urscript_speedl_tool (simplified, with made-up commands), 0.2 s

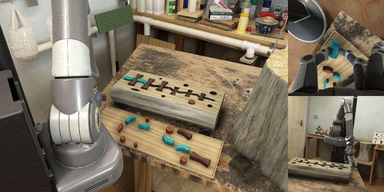R -236 743 865, -1 100 5, -17 -5 98, 17, tips 0 -23 176, 30 117 163, 0 17 178, -30 118 163. Base. Camera 794, 0 57 82, 100 0 0

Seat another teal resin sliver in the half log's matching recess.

speedl(in_tool([-0.018, 0.018, -0.212, -0.01, -0.01, 0.18]), a=5)
rq_move(252)
set_thumb([0.000, 0.011, 0.002])
set_index([0.000, -0.032, 0.026])
set_middle([0.000, -0.006, 0.003])
set_ring([0.000, -0.032, 0.021])
set_base([0.000, 0.000, 0.00])
